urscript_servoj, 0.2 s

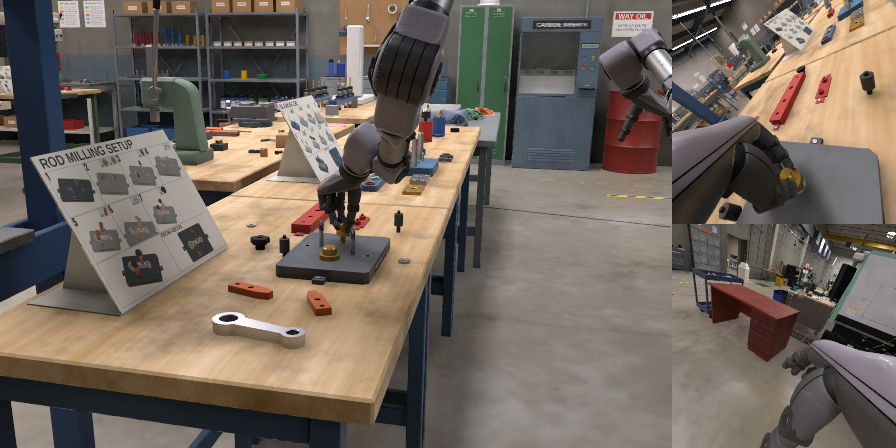R joints -6 2 123 141 96 -94, 419 -299 240, 34 -7 -94, -2 -100 7, 96, tips 15 -12 123, 26 105 124, 5 106 125, -16 106 122, -40 102 103. L joints -38 21 96 -22 -30 65, 242 433 65, 4 1 -100, -86 -50 -4, 11, tips 15 -32 124, 22 -59 125, 5 -57 124, -12 -43 55, -28 -40 51. Torso joints 738. Base. Camera -1193 472 440, 97 -1 -25, -1 -100 0
servoj([-0.1028, 0.0343, 2.1477, 2.4546, 1.6774, -1.6491]) # right
rq_move(0) # right
set_thumb([0.015, -0.012, 0.123]) # right
set_index([0.026, 0.105, 0.124]) # right
set_middle([0.005, 0.106, 0.125]) # right
set_ring([-0.016, 0.106, 0.122]) # right
set_little([-0.040, 0.102, 0.103]) # right
servoj([-0.6647, 0.3681, 1.6834, -0.3907, -0.5283, 1.1281]) # left
rq_move(226) # left
set_thumb([0.015, -0.032, 0.124]) # left
set_index([0.022, -0.059, 0.125]) # left
set_middle([0.005, -0.057, 0.124]) # left
set_ring([-0.012, -0.043, 0.055]) # left
set_little([-0.028, -0.040, 0.051]) # left
set_torso([0.738])
set_base([0.000, 0.000, 0.0000])

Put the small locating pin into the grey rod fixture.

servoj([-0.1027, 0.0399, 2.1550, 2.4583, 1.6850, -1.6518]) # right
servoj([-0.6434, 0.3483, 1.6171, -0.4215, -0.4904, 1.1467]) # left
rq_move(255) # left
set_thumb([0.017, -0.052, 0.117]) # left
set_index([0.021, -0.049, 0.122]) # left
set_middle([0.005, -0.050, 0.121]) # left
set_ring([-0.012, -0.042, 0.056]) # left
set_little([-0.027, -0.040, 0.051]) # left
set_torso([0.736])
set_base([0.000, 0.000, -0.0001])
